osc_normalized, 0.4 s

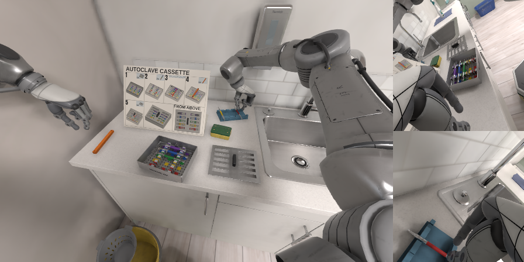R 717 -465 65, 0 6 -100, -16 -99 -6, 3, tips 16 36 134, 17 64 136, 7 47 80, -11 44 71. L 630 232 173, 0 0 -100, 24 97 0, 7, tips 16 -34 134, 17 -67 135, 7 -47 80, -11 -43 71. Base. Head -18 41. Camera 138 -26 490, 72 -23 -66, -30 -95 0

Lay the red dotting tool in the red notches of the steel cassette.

[0.005, -0.003, -0.015, 0.005, 0.000, -0.007, 0.94, 0.000, 0.000, 0.000, 0.000, 0.000, 0.000, 0.000, 0.000, 0.000, 0.000, 0.000, 0.000, -0.003, 0.000, 0.002, 0.000, 0.000, 0.000, 0.87, 0.000, 0.000, 0.000, 0.000, 0.000, 0.000, 0.000, 0.000, 0.000, 0.000, 0.000, 0.000, 0.000, 0.000, 0.000, 0.000, 0.000]
